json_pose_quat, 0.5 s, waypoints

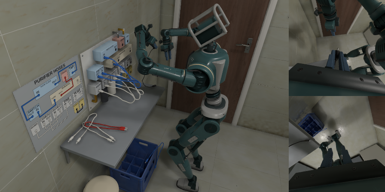R 366 -271 1027, -22 7 -97, -39 -92 2, 28. L 419 -63 1193, -27 -64 -72, -92 40 -1, 13. Base. Camera -77 1354 1763, 31 -77 -56, -92 -38 1
{"right": {"position": [0.366, -0.271, 1.027], "rotation": [0.014, -0.973, 0.199, 0.118], "gripper": 0.028}, "left": {"position": [0.419, -0.063, 1.193], "rotation": [0.312, 0.507, -0.776, 0.211], "gripper": 0.013}, "base": [0.000, 0.000, 0.000]}

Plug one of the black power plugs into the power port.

{"right": {"position": [0.403, -0.228, 1.013], "rotation": [0.066, -0.917, 0.331, 0.213]}, "left": {"position": [0.421, -0.068, 1.281], "rotation": [0.300, 0.585, -0.708, 0.257], "gripper": 0.000}}
